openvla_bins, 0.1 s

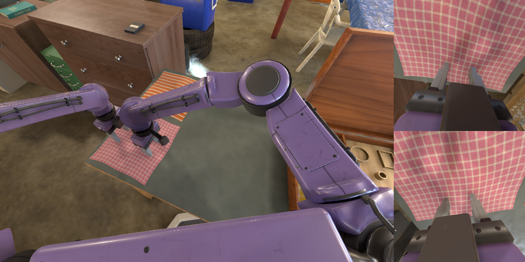R -172 60 635, 0 54 84, 40 -77 50, 50. L -310 10 667, 1 54 84, -39 78 -49, 50. Base. Camera 582, 0 -54 -84

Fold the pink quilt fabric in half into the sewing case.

128 128 129 128 128 128 137 128 128 129 128 128 128 137 128 128 128
